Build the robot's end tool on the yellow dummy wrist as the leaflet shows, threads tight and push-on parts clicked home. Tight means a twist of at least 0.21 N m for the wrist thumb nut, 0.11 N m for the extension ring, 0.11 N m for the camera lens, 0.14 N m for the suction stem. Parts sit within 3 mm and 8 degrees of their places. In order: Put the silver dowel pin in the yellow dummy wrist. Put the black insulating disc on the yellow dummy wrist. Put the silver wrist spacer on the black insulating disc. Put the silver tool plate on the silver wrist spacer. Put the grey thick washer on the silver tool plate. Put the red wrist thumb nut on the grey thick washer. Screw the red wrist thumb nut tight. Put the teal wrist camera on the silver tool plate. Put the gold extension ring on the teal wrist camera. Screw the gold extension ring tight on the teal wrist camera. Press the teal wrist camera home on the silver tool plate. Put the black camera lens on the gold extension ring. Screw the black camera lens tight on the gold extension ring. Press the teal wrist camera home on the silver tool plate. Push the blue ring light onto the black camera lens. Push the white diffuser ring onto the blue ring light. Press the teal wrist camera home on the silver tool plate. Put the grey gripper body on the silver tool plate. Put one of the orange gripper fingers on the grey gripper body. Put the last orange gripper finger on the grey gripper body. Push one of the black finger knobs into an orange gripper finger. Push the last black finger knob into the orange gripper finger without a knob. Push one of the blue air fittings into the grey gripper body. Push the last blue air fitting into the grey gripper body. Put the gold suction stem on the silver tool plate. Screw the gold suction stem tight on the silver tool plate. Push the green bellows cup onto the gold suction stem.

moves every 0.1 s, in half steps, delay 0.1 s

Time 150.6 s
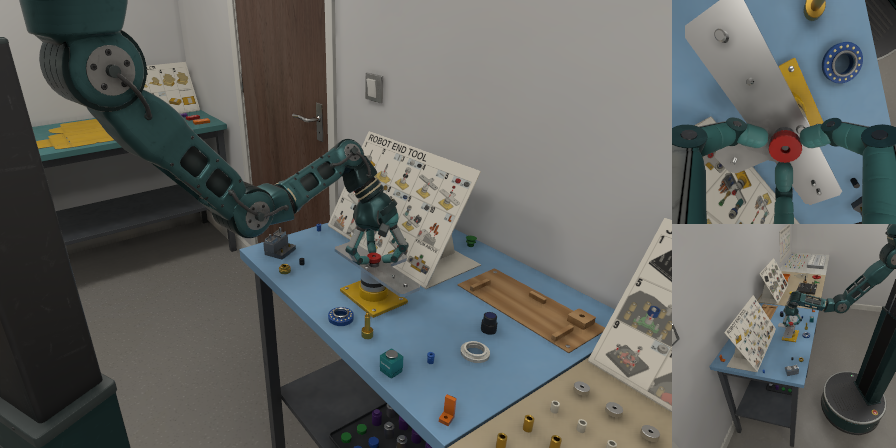C526 R522646501499600500402499520035t500474636i523513636m478513636e457599458

R498500499501396498500
R500500498501428498500
R501500498
hold
R500502500500500500500
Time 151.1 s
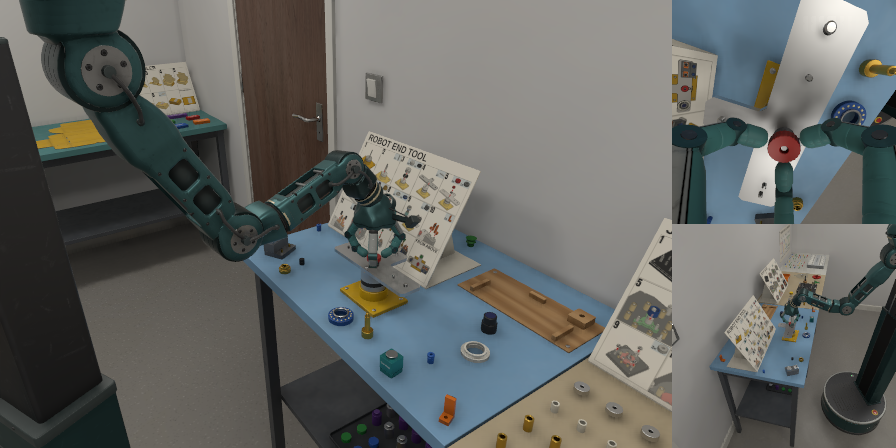C526 R521646501501600501409501459035t500474636i523513636m478513636e455602452

hold
Rt500502500i499499500m501499500
Rt500505500i496498500m504498500
Rt500505500
Rt500504500i496498500m504498500
